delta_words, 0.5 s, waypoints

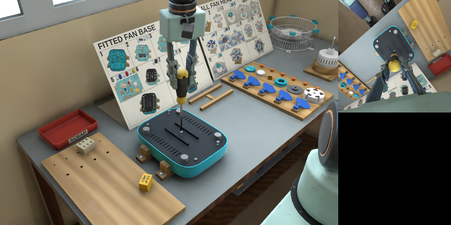R 27 439 746, 0 100 1, -93 0 -37, 31. Base. Camera 1469, -1 59 81, 100 1 0

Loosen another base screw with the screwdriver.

R right 1 up 4 cw 54 close 9 B500500500
